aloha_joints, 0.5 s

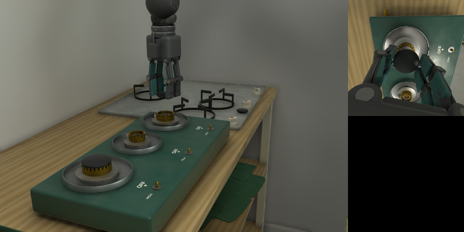R joints 128 18 32 108 -57 -44 0, 700 -91 161, 0 0 -100, -84 55 0, 48. Torso joints 715. Camera 545 884 417, 13 -94 -32, -99 -13 -1
[2.230, 0.312, 0.563, 1.889, -0.995, -0.767, -0.003, 0.43, 0.715]

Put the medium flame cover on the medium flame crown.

[2.185, 0.281, 0.533, 1.878, -1.019, -0.708, 0.017, 0.35, 0.715]
